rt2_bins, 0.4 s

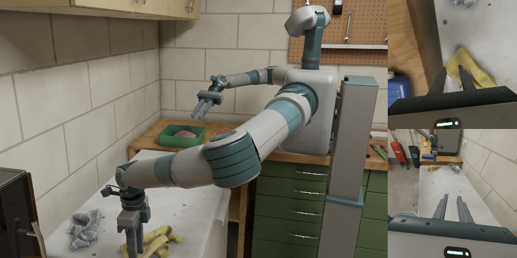R 558 -139 254, 15 85 -50, 99 -17 1, 29. L 437 588 21, 0 0 -100, 24 -97 0, 39. Base. Camera -35 1243 665, 38 -87 -30, -91 -40 1

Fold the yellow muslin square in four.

0 128 128 128 128 128 128 197 128 128 123 128 128 128 178 128 128 128
